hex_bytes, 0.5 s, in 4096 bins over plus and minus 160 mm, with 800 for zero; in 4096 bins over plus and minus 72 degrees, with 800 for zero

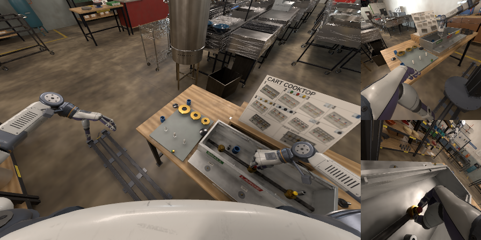R 399 658 199, 0 100 0, -99 0 17, 11, tips 17 28 125, 16 63 126, 7 45 63, -10 43 56, -22 41 51. L -391 512 317, 24 87 -44, -88 0 -47, 96, tips 15 12 123, 21 -106 124, 4 -106 125, -13 -107 122, -28 -104 102. Base. Head 0 52. Camera 1524, 0 79 62, 100 0 0

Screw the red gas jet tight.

8087FA80F80280734AD847F08147FF8008008008017FC84E8047EE8477F97F5842800800800800800800000800800800800800800800800800800800800800800800800800800800800
